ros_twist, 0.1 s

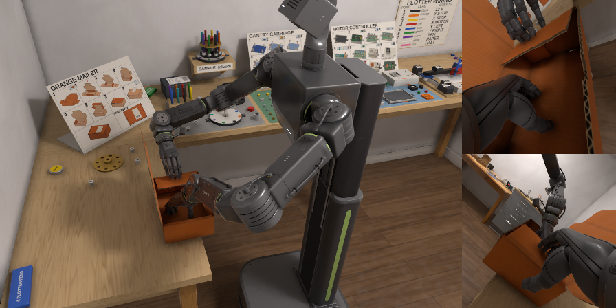R 467 -101 931, -6 39 -92, -13 91 40, 63, tips 13 2 104, 17 78 105, 4 77 105, -11 77 102, -23 78 91. L 466 41 865, -1 1 -100, -67 74 1, 54, tips 12 -10 105, 17 -75 106, 3 -77 105, -10 -82 102, -24 -82 89. Base. Camera 522 986 1769, -18 -80 -57, -98 22 1

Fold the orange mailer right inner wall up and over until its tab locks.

right_twist: {linear: {x: -0.008, y: -0.003, z: -0.003}, angular: {x: -0.04, y: 0.00, z: 0.04}}
right_gripper: {position: 0.063}
right_thumb: {thumb_x: 0.000, thumb_y: 0.000, thumb_z: 0.000}
right_index: {index_x: 0.000, index_y: 0.000, index_z: 0.000}
right_middle: {middle_x: 0.000, middle_y: 0.000, middle_z: 0.000}
right_ring: {ring_x: 0.000, ring_y: 0.000, ring_z: 0.000}
right_little: {little_x: 0.000, little_y: 0.000, little_z: 0.000}
left_twist: {linear: {x: 0.000, y: 0.000, z: 0.000}, angular: {x: 0.00, y: 0.00, z: 0.00}}
left_gripper: {position: 0.066}
left_thumb: {thumb_x: 0.000, thumb_y: 0.000, thumb_z: 0.000}
left_index: {index_x: 0.001, index_y: -0.010, index_z: 0.004}
left_middle: {middle_x: 0.000, middle_y: 0.000, middle_z: 0.000}
left_ring: {ring_x: 0.000, ring_y: 0.000, ring_z: 0.000}
left_little: {little_x: 0.000, little_y: 0.000, little_z: 0.000}
cmd_vel: {linear: {x: 0.000, y: 0.000}, angular: {z: 0.00}}
